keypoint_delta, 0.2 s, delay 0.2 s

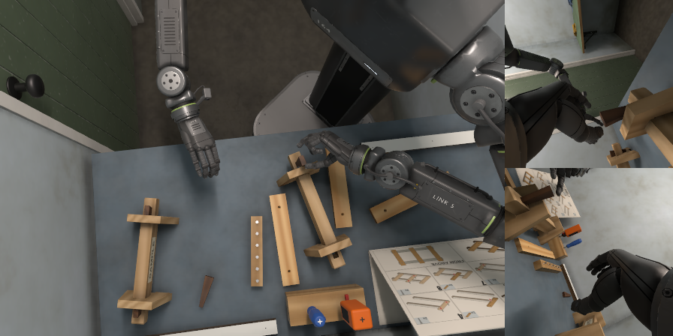R -111 911 143, 1 71 -71, 57 -58 -58, 58, tips 13 4 105, 18 75 106, 4 75 105, -11 75 102, -23 75 92. L 121 884 161, -79 55 -25, 35 8 -93, 24, tips 13 -13 104, 13 -65 105, 5 -36 62, -8 -34 56, -18 -33 49. Base. Camera 1062, 0 99 15, 100 0 0

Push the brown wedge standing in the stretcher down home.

R499500500501501499501501499t500500500i500500500m500500500r500500500l499502499 L480473486530546531541550525t500499500i500500500m500500500l500500500 B500500500
